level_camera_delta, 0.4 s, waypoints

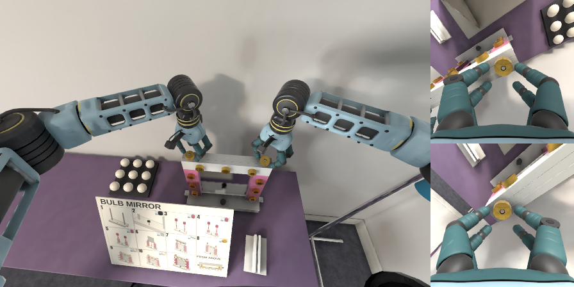R 169 485 327, 0 100 -1, -74 1 67, 38, tips 19 -27 131, 19 27 131, -19 27 131, -19 -27 131. L -71 486 351, 0 100 0, -82 0 57, 39, tips 19 27 131, 19 -28 131, -19 -27 131, -19 27 131. Base. Head -2 52. Camera 1546, 0 79 61, 100 0 0

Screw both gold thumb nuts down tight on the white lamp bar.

R504500494500539499472t500508499i500490498m500488498r500510499 L504501495500539500484t500496500i500508500m500509500r500489500 B500500500
